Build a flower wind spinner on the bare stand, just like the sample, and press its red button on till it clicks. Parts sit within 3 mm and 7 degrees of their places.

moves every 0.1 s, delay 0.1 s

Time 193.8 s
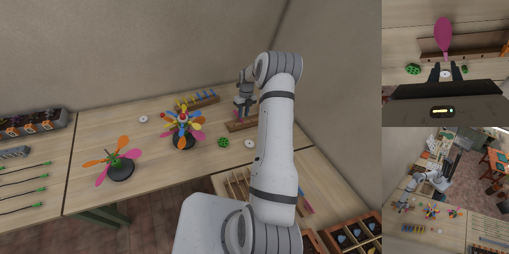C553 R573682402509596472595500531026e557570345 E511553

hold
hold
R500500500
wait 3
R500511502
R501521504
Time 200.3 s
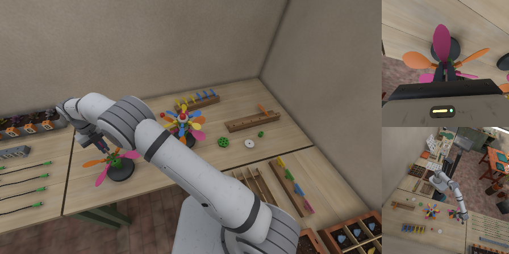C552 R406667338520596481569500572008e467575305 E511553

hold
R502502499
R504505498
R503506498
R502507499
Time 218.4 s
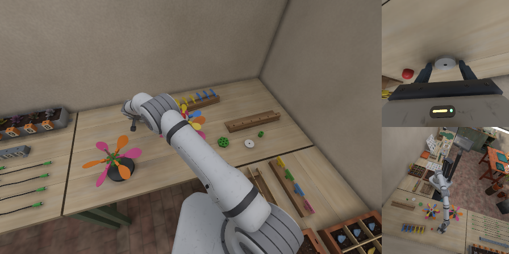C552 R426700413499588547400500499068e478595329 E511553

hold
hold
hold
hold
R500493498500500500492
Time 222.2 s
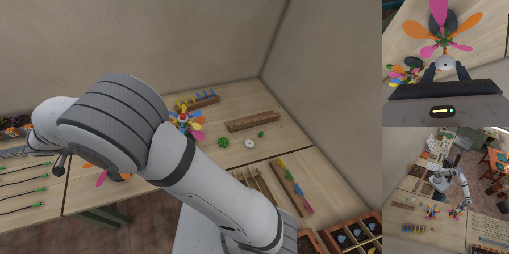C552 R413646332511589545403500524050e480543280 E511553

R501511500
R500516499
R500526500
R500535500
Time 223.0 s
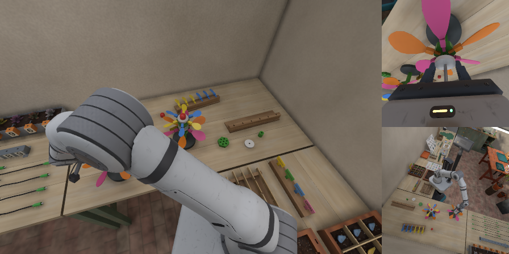C552 R413666333511589545403500524050e472552283 E511553

R500507500
hold
hold
hold
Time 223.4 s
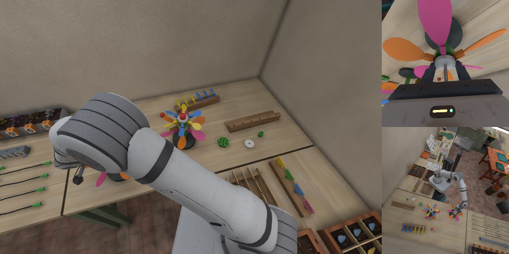C552 R413670333510589545403499524050e470554284 E511553

hold
R500500500500500500510
R500500500500500500508
hold
hold
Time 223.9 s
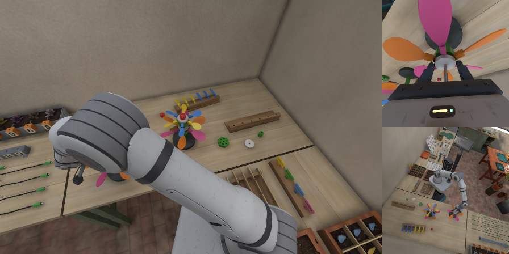C552 R413670333510589545403499524060e470554284 E511553

R501498500
R501489500
R501477500500500500483
R504462501500501500500
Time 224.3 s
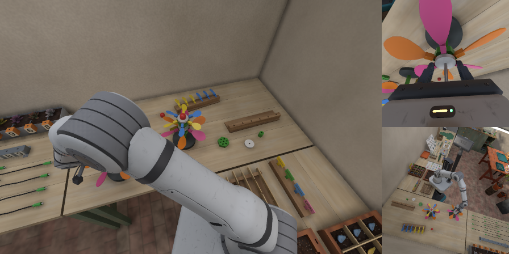C552 R413668333510589545403499524058e471553283 E511553

R510451503500502500500
R523449506499505500500
R536454510499508500500
R548465513498510500500
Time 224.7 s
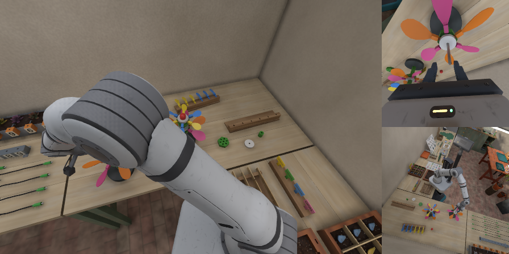C552 R418649334512589544404499527041e481542281 E511553

R555478514498511500500
R560490516498512500500
R561498516498512501500
R561503516499513501500
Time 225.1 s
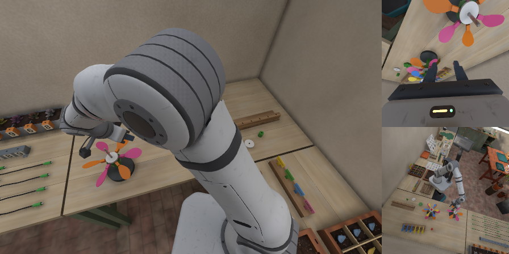C552 R441638340518590539409499542041e497531282 E511553

R561506515499513500500
R561507515498512500500
R561507516498512501500
R561506516499513501500
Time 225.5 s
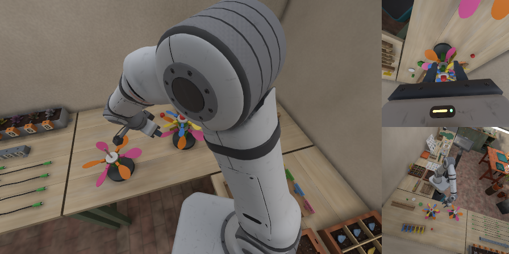C552 R468641348523592533419499558041e509526285 E511553

R561506516499513501500
R560506516499512501500
R561507515498512501500
R561507515499513501500
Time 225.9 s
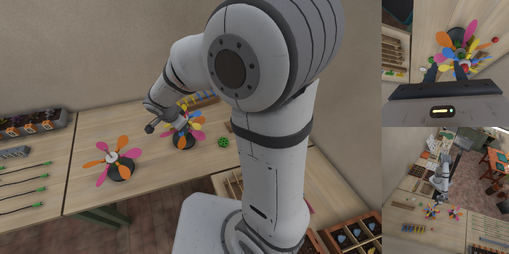C552 R494644355526593526431499573041e520524288 E511553

R560506516499513501500
R560506516499512501500
R561506517499512501500
R561506517499512501500
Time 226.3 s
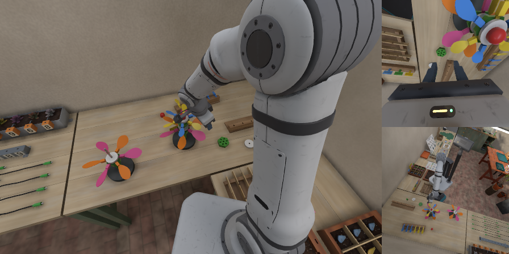C552 R521647362528594519446499584041e529523293 E511553

R560506517500512501500
R560507517500512501500
R560507516499512501500
R560507517500512501500
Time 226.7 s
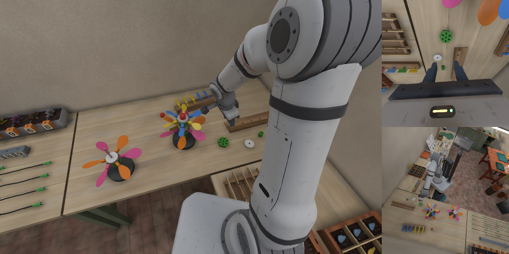C552 R547650369529595512462499593041e539525300 E511553

R560508517500512501500
R560511517500512501500
R559516517500512501500
R555525516500511501500
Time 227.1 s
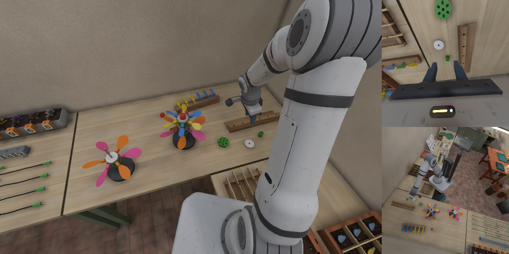C552 R573653376528596506480500598041e550530309 E511553

R550533514500510501500
R541543512500508501500
R531550510500506500500
R519549506500504500500
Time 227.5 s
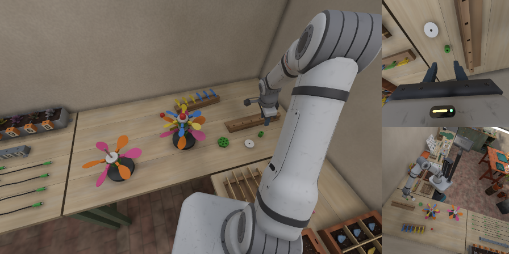C552 R594667382526597501495500600041e563541322 E511553

R509543503501502500500
R503531502
R500521501
R499510500500500500500
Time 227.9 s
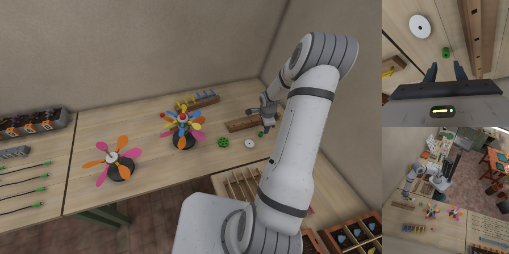C553 R600685384526597501499500600041e569553332 E511553

hold
R500500500
hold
hold
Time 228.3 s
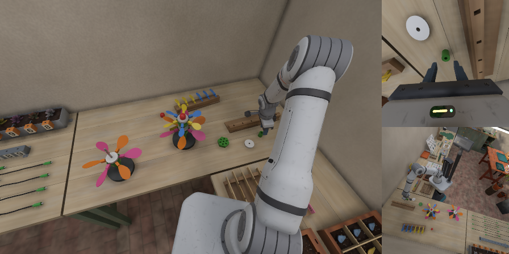C552 R600688384526597501499499600041e569555333 E511553

hold
R500507500
R501516501
R501520501
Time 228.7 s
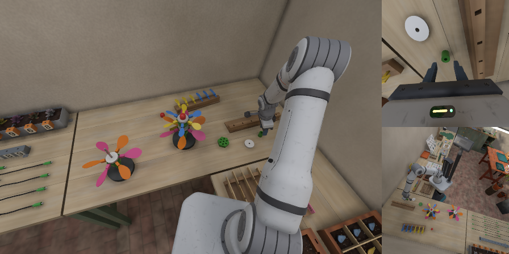C552 R600690384526597501499500600041e569556334 E511553

R500519501
R499517500
R500514500
R500508500
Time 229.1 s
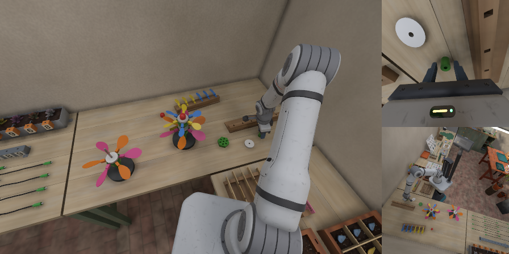C552 R600698384526597501499500600041e570562338 E511553

hold
hold
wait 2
R500500500500500500477
hold
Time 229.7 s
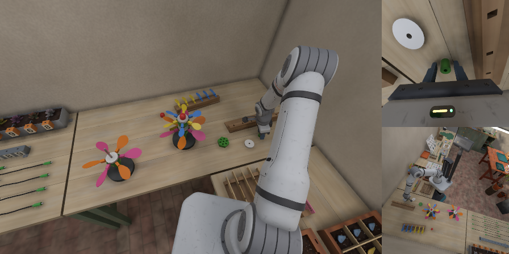C553 R600700384526597501499500600041e571563339 E511553

hold
hold
hold
hold
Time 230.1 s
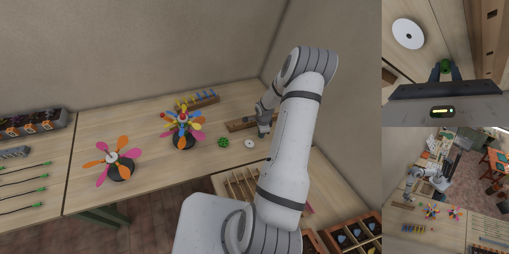C552 R600700384526597501499500600024e571564339 E511553

R499492500
R497479500500500500492
R492464499
R485451499
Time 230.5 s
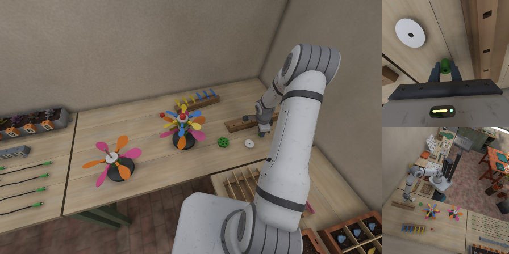C553 R600696384526597501499499600023e570561337 E511553

R478445498500501500500
R470445496
R463449493499502500500
R457454491499503500500
